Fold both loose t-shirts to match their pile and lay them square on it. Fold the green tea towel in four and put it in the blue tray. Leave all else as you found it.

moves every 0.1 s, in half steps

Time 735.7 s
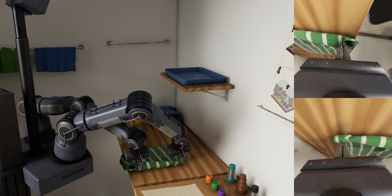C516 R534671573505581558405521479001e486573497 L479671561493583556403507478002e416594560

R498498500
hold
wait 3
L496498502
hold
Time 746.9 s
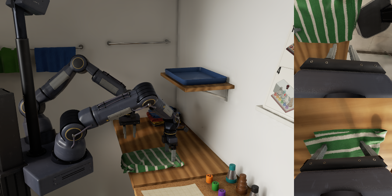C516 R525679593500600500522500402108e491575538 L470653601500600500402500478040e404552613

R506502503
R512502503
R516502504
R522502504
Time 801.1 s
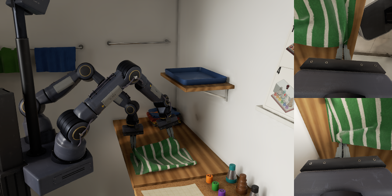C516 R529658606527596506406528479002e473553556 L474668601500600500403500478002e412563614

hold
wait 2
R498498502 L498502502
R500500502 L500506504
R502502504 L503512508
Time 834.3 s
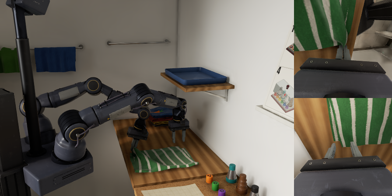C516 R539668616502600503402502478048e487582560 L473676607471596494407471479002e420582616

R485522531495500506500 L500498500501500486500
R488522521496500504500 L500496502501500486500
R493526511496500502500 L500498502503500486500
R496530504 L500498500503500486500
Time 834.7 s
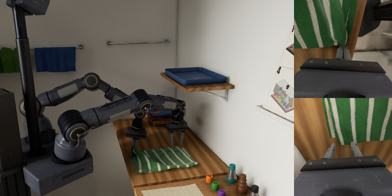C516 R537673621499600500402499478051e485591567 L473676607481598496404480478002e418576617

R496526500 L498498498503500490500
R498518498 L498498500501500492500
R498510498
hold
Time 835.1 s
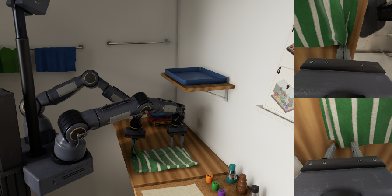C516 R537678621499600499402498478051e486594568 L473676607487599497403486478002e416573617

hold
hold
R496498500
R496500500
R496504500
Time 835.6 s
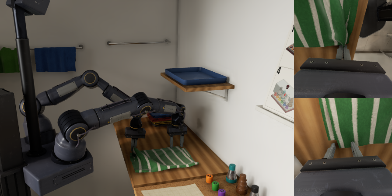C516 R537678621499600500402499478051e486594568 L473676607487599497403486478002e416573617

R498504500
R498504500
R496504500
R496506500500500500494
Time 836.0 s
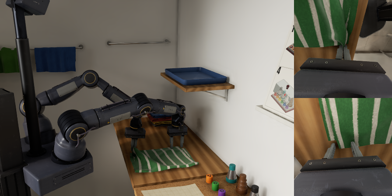C516 R537679621499600500402499478051e486595569 L473676607487599497403486478002e416573617

hold
hold
R496504500
hold
hold
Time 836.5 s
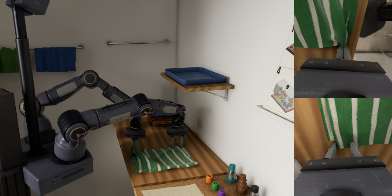C516 R537679621498600499402498478045e486596569 L473676607487599497403486478002e416574617

R496504500500500498495
R494504497
R492502497500500498492
R490504497
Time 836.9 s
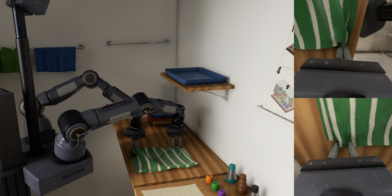C516 R537679621498600499402498478032e486594568 L473676607487599497403486478002e416573617

R492504497500500500497
R490504497
R490504499500500500494
R488504497
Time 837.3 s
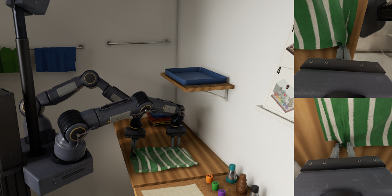C516 R535679621498600500402498478023e486593568 L473676607487599497403486478002e416573617

R490504497500500498495
R490504497
R490504499500500500495
R490504499
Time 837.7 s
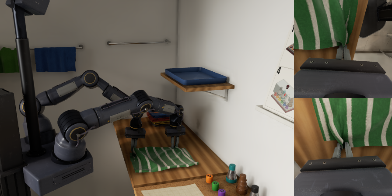C516 R534679620498600500402498478013e486591567 L473676607487599497403486478002e416573617

R490504499500500500496
R488504497
R488504497500500500497
R488504497
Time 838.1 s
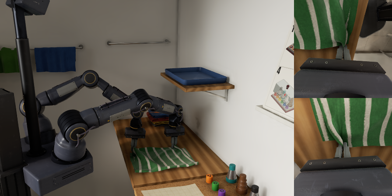C516 R533679620498600500402498478004e486589566 L473676607487599496403486478002e416573617

R490504499500500500497
R488504499
hold
hold
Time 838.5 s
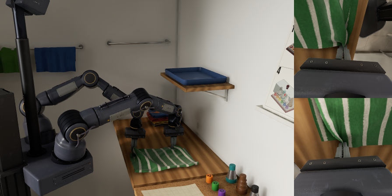C516 R532679620499600500402499478002e486588566 L473676607487599497403486478002e416573617

R492504497
hold
hold
R494504499
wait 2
R496492498500500496500 L500494500503500494500
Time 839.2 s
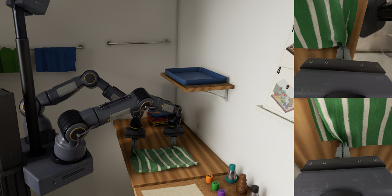C516 R532679620499600500402499478002e486588565 L473676607487599497403486478002e416573617

R498480496501500490500 L502488498503500490500
R503462492502500484500 L507480495504500484500
R507450489504500480500 L509474493504500480500
R510446483506500477500 L511468487504500480500
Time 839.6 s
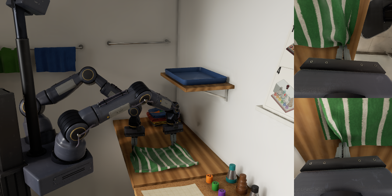C516 R533672618509600502403509478002e484577563 L475672606497600499403497478002e414567616

R512448477505500474500 L514462481504500482500
R513450469505500474500 L517458476504500484500
R516452465507500473500 L517454470504500484500
R516454463507500473500 L518454464504500484500
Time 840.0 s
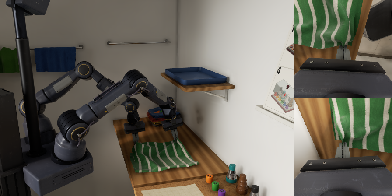C516 R536663613525597506406526479002e479562557 L478665602508600502403508478002e410560612

R514454459507500475500 L518452464504500484500
R512456461506500479500 L516456465505500486500
R512458461506498480500 L514456463507500489500e490478459
R512458461506498482500 L514458461507500489500e490480457
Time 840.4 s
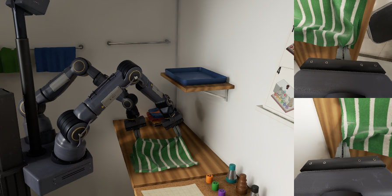C516 R540654605542590511412543480002e473551551 L483655594518598505404519478002e408554605

R512458459508498483500 L514458461505500488500e490482461
R512460457508498481500e478468474 L512458461505498490500e492486463
R510462457506498482500e478470478 L512460461507498491500
R510464457505498486500 L512460459507500491500
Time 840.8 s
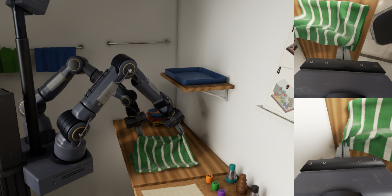C516 R543644595554582517420557482002e468543545 L486645584526596511406528478002e405550596

R509464455507498489500 L510458457507500491500
R509464453507496491500 L510456457507498491500
R509464453505496490500 L510458457507498493500
R509468451505496490500 L511462455507498493500
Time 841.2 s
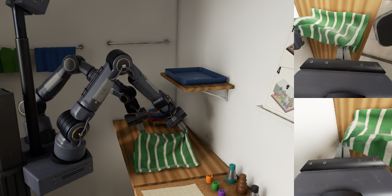C516 R546637584560577522425563483002e463538538 L489636575531594516408534479002e403548588

R509474453507496491500 L509468455507498493500
R509482451507498493500 L509480455507498495500
R509490449505498494500 L509490455506498497500
R512498445504498498500 L509496453504498496500
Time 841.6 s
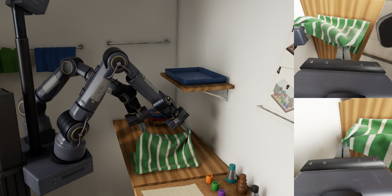C516 R548633575563573527428568484002e461535532 L492632566534592520410538480002e403550579

R509500447504496500500 L507498452504498498500
R510500445504496500500 L507498452504498500500
R507500450 L507498454504498500500
R504502460502498500500 L504500464
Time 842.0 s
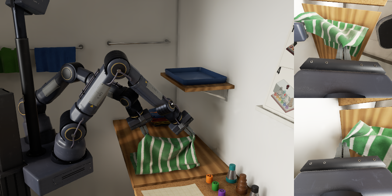C516 R551634563562572530428568484002e464538516 L494631556534591524410539479002e405556571

R503502472 L502500476502500500500
R502500484502498498500 L501498488
hold
R496498500500500500500
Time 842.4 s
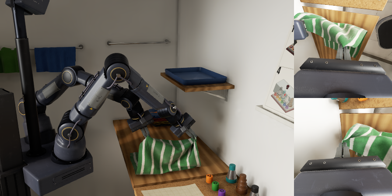C516 R552635558562572532429568484002e465540510 L495632551534591525410539480002e406559569

hold
hold
hold
hold
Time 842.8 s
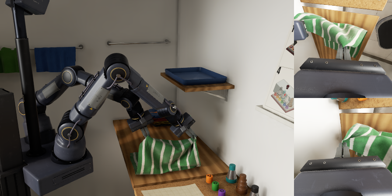C516 R552635558561572532429568484002e465540510 L495632551534591525410539480002e406559569

hold
R496498502 L496498502
R495500510 L495500510
R492500519498502500500 L492502519498500500500
R491502531496502502500 L491504529
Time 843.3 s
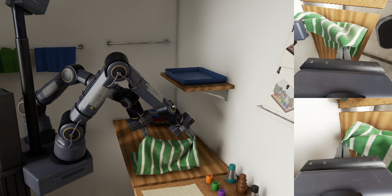C516 R551635561561573531428568484002e465539513 L494632554534591524410539480002e406557570

R490504541496502504500 L488508537496502502500
R488510541496504504500 L488510541496502502500
R487512545496504504500 L488514541494502501500
R487510545496502504500 L488516541494502503500
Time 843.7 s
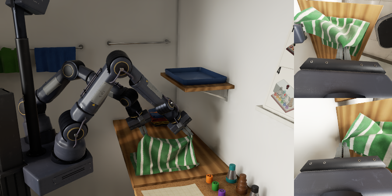C516 R549637569560575527426565483002e465538524 L493635562533592521409537479002e405553577

R488514541495502506500 L486518539495502506500
R488518539495502510500 L486520537495500508500
R488524537495502512500 L488524537495500508500
R488528537495502512500 L488528537495500510500
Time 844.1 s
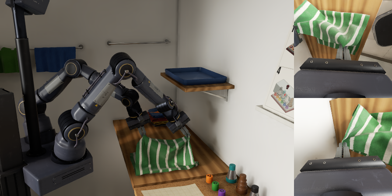C516 R547642578555580523421559482002e469541530 L491640570528594517407531479002e406552584

R488530537495502512500 L486530535495502510500
R488532537495502514500 L486532535493502509500
R488532535495502514500 L486534535493500509500
R490532535493502513500 L488532535495500510500
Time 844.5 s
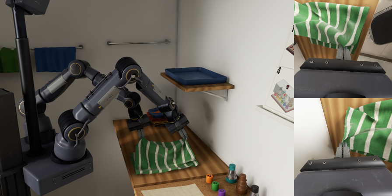C516 R545650587546587518415549481002e474546535 L488648579520597512405523478002e409555591

R490532535492502515500 L486532535495502510500
R488532537492502515500 L486530535493500509500
R488530535494502516500 L487530533493500509500
R488530535494500518500 L487532533495500512500
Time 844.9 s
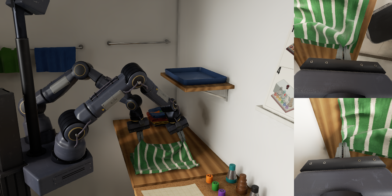C516 R544657595536592513410538480002e479554541 L486655586513599508404515478002e411558598

R491530533492500517500 L489534533495500512500
R491532533492502517500 L489532533493502511500
R489532533492502517500 L487532533493502509500
R489532533494500518500 L487534533495500510500
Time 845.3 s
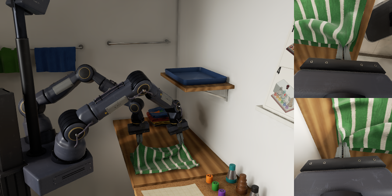C516 R542665602523597507405524479002e484564547 L484663593505600503403506478002e414563605

R491530533494500516500 L489532531495500512500
R491530529494500516500 L489530529495500512500
R491528529494500516500 L489530529497500510500
R492522521497500512500 L490524521497500508500
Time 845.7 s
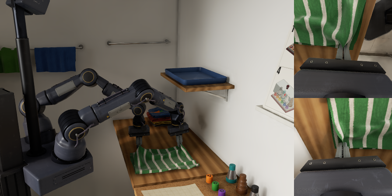C516 R541671608511599503403512478002e487575554 L482670600497600500402497478002e417570610

R494516516497500508500 L492516515497500506500
R495506508 L493508507
R496500504500500502500
hold
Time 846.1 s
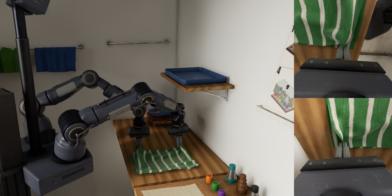C516 R540673610509600502403509478002e488579557 L481671601495600499403495478002e417572612

hold
hold
L498498502500500502500
R498500502 L498502502499500506500
R500502504498500502500 L496506504497500510500
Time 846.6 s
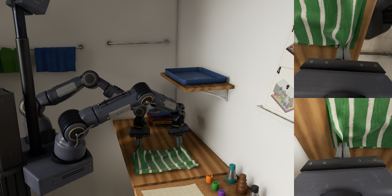C516 R540673610509600502403509478002e488579557 L482671601494600499403494478002e418573612

R499504506498500504500 L495508508496500518500
R501506508500500504500 L497508510496500522500
R501506508 L495510510496500524500
R501506508500500502500 L493510511493500525500
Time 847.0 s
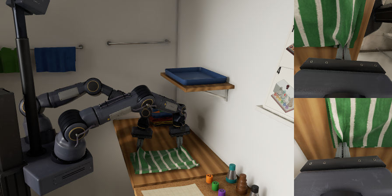C516 R541675612506600501403506478002e488583559 L481673603481598496404480478002e422585611

R499504508500500502500 L493508511493500525500
R497504506 L493506509496500522500
R497502506 L491504505498500516500
R498502504 L490500503499500508500
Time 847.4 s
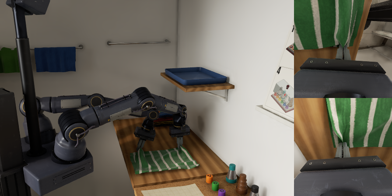C516 R542676613505600501403505478002e488586561 L481675605463593492410462480002e425606606

L490498501500500504500e499546486
Le499530492
hold
hold
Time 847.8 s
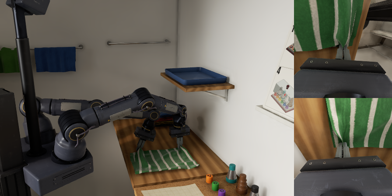C516 R541677614505600501403505478002e488586561 L480675605462592491410461480002e425612604

hold
hold
R496498500500500500515 L494498499500500500511
hold
hold
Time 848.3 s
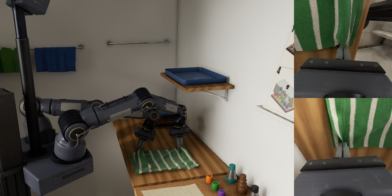C516 R541677614505600501403505478002e488586561 L480675605462592492410461480002e425612604

hold
hold
hold
R500498500500500500516 L494498499500500500514e498494504
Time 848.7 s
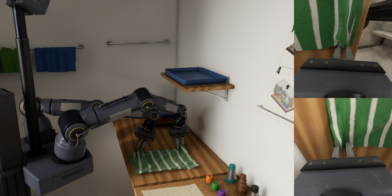C516 R541677614505600501403505478024e488586561 L480675605461592492410461480020e425612604

R506496503 L490496499e501466514
R510496503500500500519 L486494499500500500514
R512496503 L482490498
R514498501 L482494496
